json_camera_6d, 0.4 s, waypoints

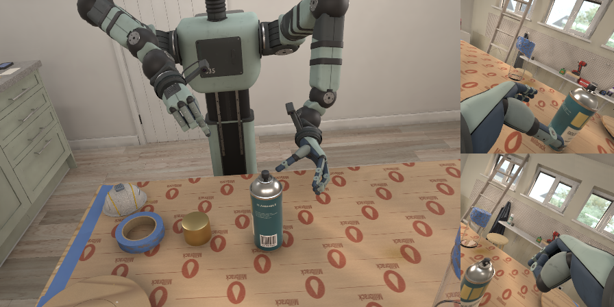R -47 -41 644, 54 84 7, 1 8 -100, 0, tips 18 37 68, 15 40 105, 5 37 62, -8 34 56. L 149 51 749, -66 66 -36, -69 -33 64, 81, tips 13 11 103, 18 -89 104, 4 -89 105, -10 -90 102. Camera 579, -9 -84 -54
{"right": {"position": [-0.047, -0.041, 0.644], "rotation": [0.839, -0.542, -0.031, 0.013, 0.078, -0.997], "gripper": 0.000, "thumb": [0.018, 0.037, 0.068], "index": [0.015, 0.040, 0.105], "middle": [0.005, 0.037, 0.062], "ring": [-0.008, 0.034, 0.056]}, "left": {"position": [0.149, 0.051, 0.749], "rotation": [-0.304, -0.672, -0.675, -0.690, -0.333, 0.642], "gripper": 0.081, "thumb": [0.013, 0.011, 0.103], "index": [0.018, -0.089, 0.104], "middle": [0.004, -0.089, 0.105], "ring": [-0.010, -0.090, 0.102]}}

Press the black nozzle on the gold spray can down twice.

{"done": true}
